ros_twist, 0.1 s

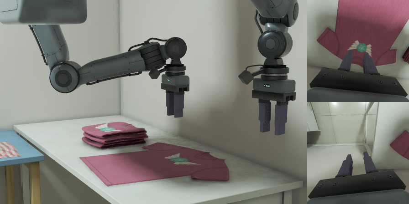R 447 -426 197, 0 0 -100, -17 99 0, 34. L 428 3 174, 0 0 -100, 0 100 0, 34. Base. Camera -374 -1299 437, 48 86 -15, 87 -49 0

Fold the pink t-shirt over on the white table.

right_twist: {linear: {x: 0.032, y: 0.097, z: -0.039}, angular: {x: 0.00, y: 0.00, z: 0.23}}
right_gripper: {position: 0.034}
left_twist: {linear: {x: 0.060, y: 0.063, z: -0.045}, angular: {x: 0.00, y: 0.00, z: 0.00}}
left_gripper: {position: 0.034}
cmd_vel: {linear: {x: 0.000, y: 0.000}, angular: {z: 0.00}}
